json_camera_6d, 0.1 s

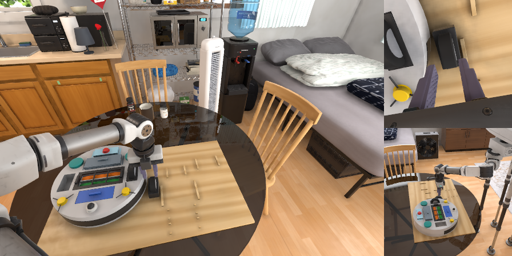R -156 170 664, 0 79 62, 98 -12 14, 30. Base. Camera 655, 0 -79 -61
{"arm": {"position": [-0.156, 0.170, 0.664], "rotation": [-0.183, -0.605, 0.775, 0.983, -0.116, 0.142], "gripper": 0.030}, "base": [0.000, 0.000, 0.000]}

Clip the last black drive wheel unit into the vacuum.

{"arm": {"position": [-0.156, 0.170, 0.664], "rotation": [-0.183, -0.605, 0.775, 0.983, -0.116, 0.141], "gripper": 0.030}, "base": [0.000, 0.000, 0.000]}
